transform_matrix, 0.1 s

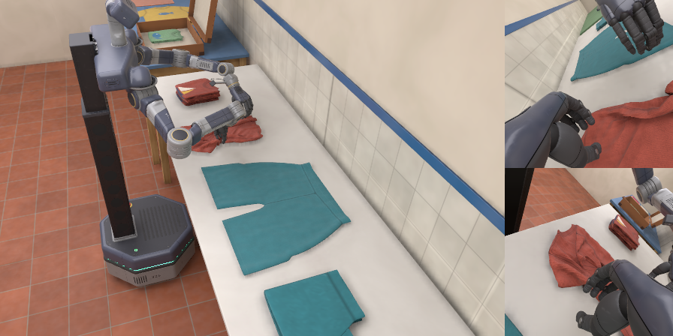R 394 -232 99, 0 4 -100, -21 98 4, 30, tips 14 24 124, 21 69 125, 4 70 125, -13 70 122, -28 72 109. L 547 -56 95, 5 -18 -98, -29 94 -19, 28, tips 14 -26 124, 21 -69 125, 4 -69 125, -13 -70 122, -28 -71 109. Base. Camera -24 -1840 1226, 26 74 -62, 95 -33 1
right matrix: -0.978 -0.208 0.001 0.394 -0.208 0.977 0.038 -0.232 -0.009 0.037 -0.999 0.099; gripper: 0.030; thumb: 0.014 0.024 0.124; index: 0.021 0.069 0.125; middle: 0.004 0.070 0.125; ring: -0.013 0.070 0.122; little: -0.028 0.072 0.109
left matrix: -0.956 -0.289 0.052 0.547 -0.294 0.939 -0.181 -0.056 0.004 -0.188 -0.982 0.095; gripper: 0.028; thumb: 0.014 -0.026 0.124; index: 0.021 -0.069 0.125; middle: 0.004 -0.069 0.125; ring: -0.013 -0.070 0.122; little: -0.028 -0.071 0.109
base: 0.000 0.000 0.000

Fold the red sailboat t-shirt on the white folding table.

right matrix: -0.970 -0.242 -0.001 0.382 -0.242 0.969 0.039 -0.219 -0.009 0.038 -0.999 0.093; thumb: 0.015 0.025 0.124; ring: -0.013 0.071 0.122
left matrix: -0.951 -0.304 0.063 0.559 -0.311 0.930 -0.196 -0.068 0.002 -0.206 -0.979 0.088; thumb: 0.015 -0.025 0.124
